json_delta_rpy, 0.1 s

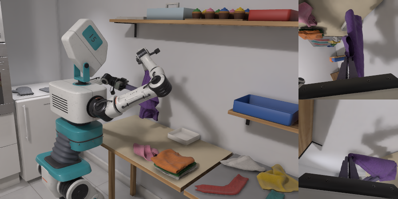R 502 -71 1290, 74 61 -30, 2 -45 -89, 4. L 481 -51 1099, 47 -85 -25, 87 49 0, 5. Base. Camera -644 -1196 1514, 70 66 -28, 70 -72 4

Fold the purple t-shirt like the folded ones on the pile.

{"left": {"grip": 0.00}}
